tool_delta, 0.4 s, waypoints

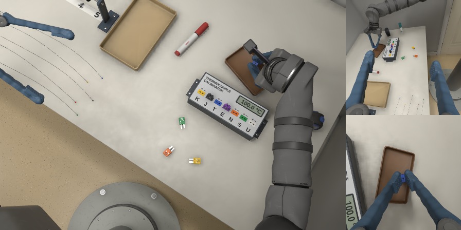R 233 908 368, -10 87 48, 50 -37 78, 6. L -231 631 249, 83 49 -27, -48 36 -80, 124. Camera 963, 0 97 24, 100 0 0

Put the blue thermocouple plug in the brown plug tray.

R497497507500500500494 L500500500
